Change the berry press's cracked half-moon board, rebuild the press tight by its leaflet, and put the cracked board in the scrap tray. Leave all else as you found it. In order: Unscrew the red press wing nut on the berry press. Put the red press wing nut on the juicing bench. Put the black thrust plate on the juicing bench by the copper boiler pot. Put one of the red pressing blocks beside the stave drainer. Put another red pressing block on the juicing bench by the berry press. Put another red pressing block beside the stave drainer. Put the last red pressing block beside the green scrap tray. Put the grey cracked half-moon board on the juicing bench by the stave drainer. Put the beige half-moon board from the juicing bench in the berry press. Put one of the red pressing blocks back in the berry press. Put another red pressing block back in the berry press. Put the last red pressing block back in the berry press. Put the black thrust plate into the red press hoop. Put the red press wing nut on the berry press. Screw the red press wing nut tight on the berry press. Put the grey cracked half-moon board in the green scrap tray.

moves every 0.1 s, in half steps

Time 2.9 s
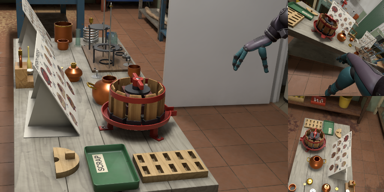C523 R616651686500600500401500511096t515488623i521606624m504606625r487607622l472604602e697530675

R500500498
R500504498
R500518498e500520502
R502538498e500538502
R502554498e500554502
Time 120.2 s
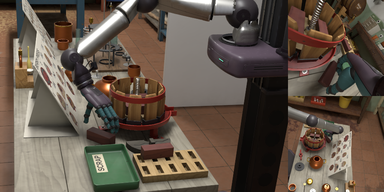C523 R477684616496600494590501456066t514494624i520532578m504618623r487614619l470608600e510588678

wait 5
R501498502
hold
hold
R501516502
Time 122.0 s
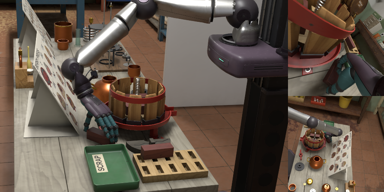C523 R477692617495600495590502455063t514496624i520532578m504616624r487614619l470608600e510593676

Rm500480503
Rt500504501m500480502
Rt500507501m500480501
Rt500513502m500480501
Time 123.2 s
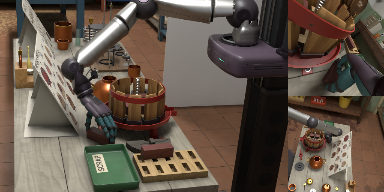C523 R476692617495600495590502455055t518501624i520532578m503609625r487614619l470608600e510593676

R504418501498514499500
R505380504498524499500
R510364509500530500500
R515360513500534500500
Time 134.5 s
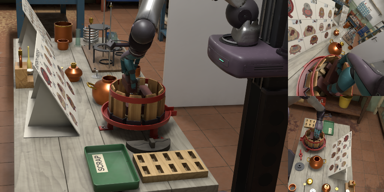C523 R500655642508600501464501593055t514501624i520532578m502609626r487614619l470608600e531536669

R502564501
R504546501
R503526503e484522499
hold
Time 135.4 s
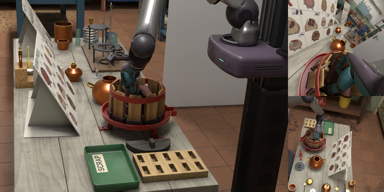C523 R500665642507600501465501594057t515499624i520532578m502610626r487614619l470608600e526543667

Rt510488499m500518493
Rt501495499m501507498
Rt496503501m501497502
Rt494505501m501493503
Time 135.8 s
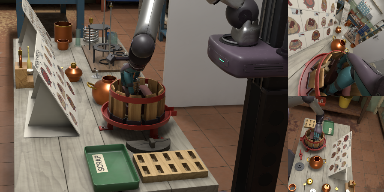C523 R500665642507600501465501594076t520487623i520532578m503624621r487614619l470608600e526543667

Rt497506501
hold
hold
hold
R500474500
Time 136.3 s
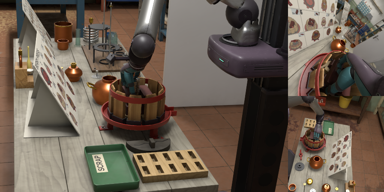C523 R500665642507600501465501594067t517493624i520532578m503619623r487614619l470608600e526543667

R500450500
R501432502
R501434502
R501454502
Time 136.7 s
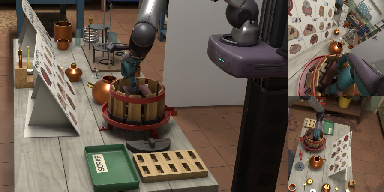C523 R500654642506600501465501594067t517493624i520532578m503619623r487614619l470608600e530536669

R501476502
hold
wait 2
Ri500500501
Ri500502513m501499500r500498501
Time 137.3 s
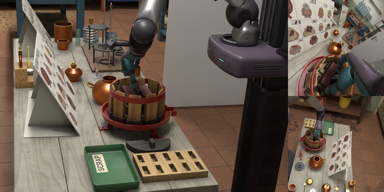C523 R500653642507600501465501594067t517493624i520532578m503619623r487614619l470608600e532535670

Rt499498500i501516537m501496501r500477503l501492504
Rt499496500i503549546m502492502r501443491l504462508
Rt499496499i504566529m502490502r503433460l508437488
Rt499497499i503551507m502492501r503457449l508444459
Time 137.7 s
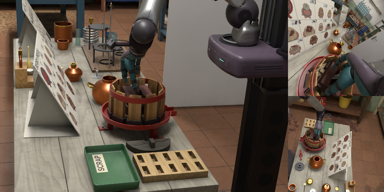C523 R500653642507600501465501594090t516490623i522579628m505611625r488555607l475566606e532535670

Ri501525497r502485463l504473455
Ri500510497l500497475
Rl500500494
Rr500500495l500500497
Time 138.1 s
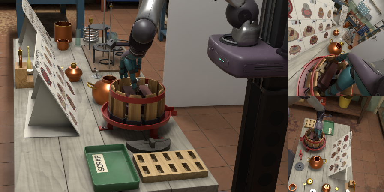C523 R500653642507600501465501594096t515488623i524605624m507607625r490540570l478539563e532535670

Ri500501500
Rr500500498l501500498
Rr500500499
hold
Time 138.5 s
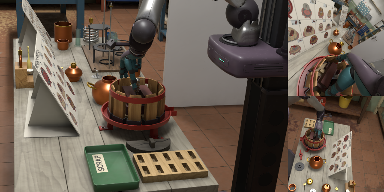C523 R500653642507600501465501594096t515488623i524606624m507607625r490540566l479539560e532535670

R503494505t500510501i500495501m500493500
R505470520t500517501i500488501m500487500
R509446542499498502500t500516501i500487500m500487500
R514446575t500513500i500489500m500487500
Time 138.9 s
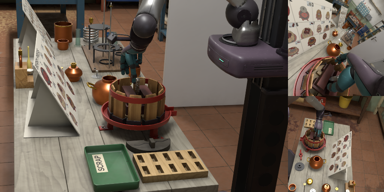C523 R500647646506600501464501593073t515505624i523592625m507593625r490540566l479539560e535531672

R520462604499498502500t500507500i500488500m500488500
R523490623499498502500t500507500i500488500m500488500
R523508629499498502500t500506500i500499500m500499500
R523524629499498502500t501521498i500494500m500493499r500501498l500501498
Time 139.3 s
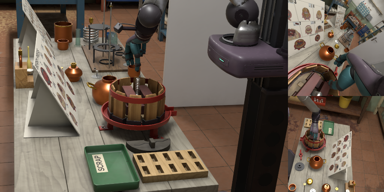C523 R503646666505600501463501593054t515514624i523583625m507583625r490540566l479539560e545524681

R524532628499498502500t500505500i500496500m500497500r500501500l500501499
R525540624499498502500t501517497i499486498m499487498r500500498l500501498
R525544622501498502500t500491501i500501500m500500501r500500501l500500501e508508550
R524550619501498504500m500503501e499518554
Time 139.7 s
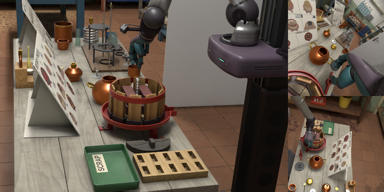C523 R507653687504600501462501592038t516523624i523576625m506576625r490540565l479539559e549523689

R524556619t499488501i501506501
R523562615499498504500
R522568610
R521574606499498502500
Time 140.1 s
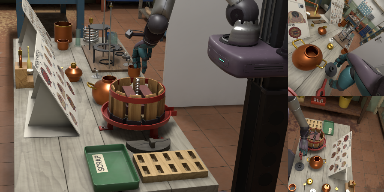C523 R510664706502600500461501592050t515515624i524579626m506579625r490541566l479539560e547528699

R521580602501498504500e475564580
R519586593501498504500e476578585
R517590580501498504500e476586585
R512588558e476586570
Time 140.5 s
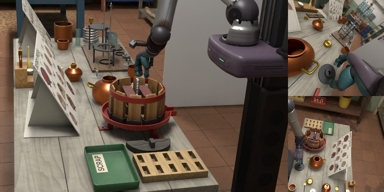C523 R513678722501600500460500591050t515515624i524579626m506579625r490541566l479539560e543540713

R508576536
R505552518
hold
hold
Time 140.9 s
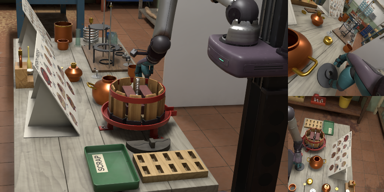C523 R513687725501600500459500591050t515515624i524579626m506579625r490541566l479539560e539550719

hold
R501498498499498502500
hold
hold
R502498499500500500500
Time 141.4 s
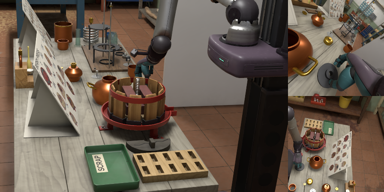C523 R513687725500600500459500591050t515515624i524579626m506579625r490541566l479539560e540550720

hold
R502502499
R500516500
R498530499
R498538499
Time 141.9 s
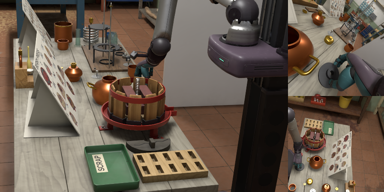C523 R513690725500600500459500591050t515515624i524579626m506579625r490541566l479539560e538553720

R501536498
R502524499
hold
hold
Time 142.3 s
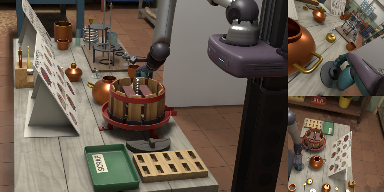C523 R513694725500600500459500591050t515515624i524579626m506579625r490541566l479539560e536558721

hold
Rt500506500i500495500m500495500
hold
Ri500494500m500495500
Rt500504500i500494500m500495500
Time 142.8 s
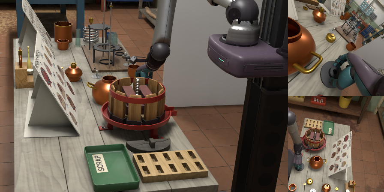C523 R513694725500600500459500591038t515520624i524573626m506574625r490541566l479539560e536558721

Rt500503500i500494500m500495500
Rt500503500i500494500m500495500
Rt500504500i500494500m500495500
Rt500499500i500499500m500495500
Rt501508498i499494498m500496498
